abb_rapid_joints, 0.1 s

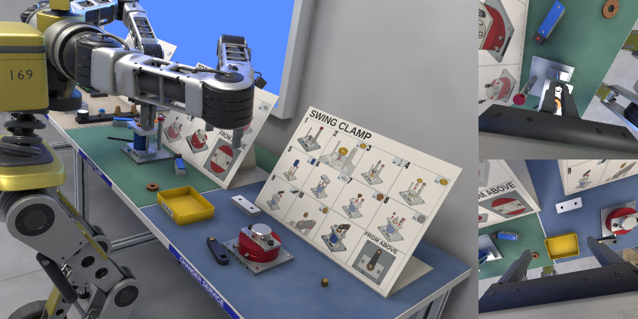R joints 88 69 -79 128 95 -97 59, 341 -260 197, 0 0 -100, 0 -100 0, 108. L joints 103 23 -112 127 -90 70 -164, 293 56 116, 0 1 -100, -100 -9 0, 12. Torso joints 364. Base. Camera -252 -1067 567, 58 71 -40, 80 -58 12
T_ROB_R: MoveAbsJ [87.6,69.2,-78.9,127.5,94.6,-97.4,58.6], vmax, fine, tool0;
T_ROB_R: g_MoveTo 107.8;
T_ROB_L: MoveAbsJ [103.4,23.3,-111.9,126.6,-89.6,70.1,-164.2], vmax, fine, tool0;
T_ROB_L: g_MoveTo 12.1;
Set_torso [363.7];
Set_base [0.0,0.0,0.0];

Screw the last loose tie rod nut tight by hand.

T_ROB_L: MoveAbsJ [103.4,23.4,-111.8,126.7,-89.8,69.9,-163.9], vmax, fine, tool0;
T_ROB_L: g_MoveTo 27.1;
Set_base [-0.2,0.0,0.0];
